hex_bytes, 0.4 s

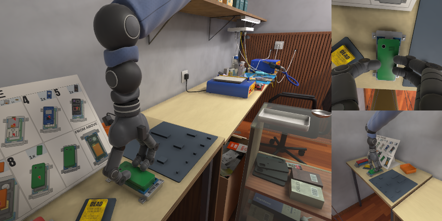R -94 339 400, -1 100 0, 57 0 82, 27, tips 0 -25 156, 15 24 157, -15 25 157. Camera 1150, -1 37 93, 100 2 0

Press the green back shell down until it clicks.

804806802800800800E9E80081D7F18007EA7F18007DD7F1
